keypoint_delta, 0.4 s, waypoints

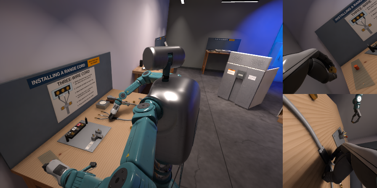R -238 724 961, -41 91 11, -26 0 -96, 11, tips 17 27 107, 18 64 107, 6 43 74. L -372 592 382, -56 77 30, 75 63 -20, 16, tips 15 -30 125, 23 -61 126, 6 -60 125. Base. Camera 723, 2 45 90, 100 -4 0

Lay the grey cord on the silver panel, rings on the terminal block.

R500501500497500490503500512t500507497i502492497m500500497 L500500500489490503511509497t502484495i498513495m500504499 B500500500
